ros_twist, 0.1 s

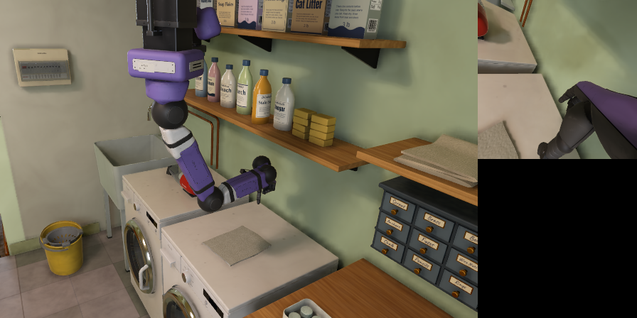R 458 -229 178, -1 1 -100, 100 -7 -1, 54, tips 15 -3 122, 15 97 120, 6 36 87, -9 32 79, -19 32 71. Base. Camera -985 -503 937, 90 25 -37, 28 -96 5

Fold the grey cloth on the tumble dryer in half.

twist: {linear: {x: -0.136, y: 0.112, z: -0.141}, angular: {x: 0.03, y: 0.22, z: -0.49}}
gripper: {position: 0.043}
thumb: {thumb_x: 0.000, thumb_y: 0.051, thumb_z: 0.001}
index: {index_x: 0.008, index_y: -0.011, index_z: 0.007}
middle: {middle_x: 0.000, middle_y: 0.000, middle_z: 0.000}
ring: {ring_x: 0.000, ring_y: 0.000, ring_z: 0.000}
little: {little_x: 0.000, little_y: 0.000, little_z: 0.000}
cmd_vel: {linear: {x: -0.001, y: -0.003}, angular: {z: 0.00}}
